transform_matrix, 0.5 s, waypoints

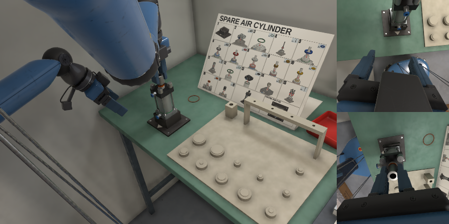R 495 143 992, 0 0 -100, 99 -11 0, 23. L 353 205 955, 46 -20 -86, -39 -92 0, 80. Base. Camera -8 -416 1431, 53 58 -61, 64 -75 -15
right matrix: 0.107 0.994 0.002 0.495 0.994 -0.107 -0.001 0.143 -0.001 0.002 -1.000 0.992; gripper: 0.023
left matrix: 0.796 -0.388 0.463 0.353 -0.334 -0.921 -0.198 0.205 0.504 0.003 -0.864 0.955; gripper: 0.080
base: 0.000 0.000 0.000

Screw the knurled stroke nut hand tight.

right matrix: 0.302 0.953 0.002 0.495 0.953 -0.302 -0.001 0.142 -0.001 0.002 -1.000 0.990; gripper: 0.034
left matrix: 0.794 -0.389 0.467 0.354 -0.334 -0.921 -0.199 0.205 0.508 0.002 -0.862 0.954
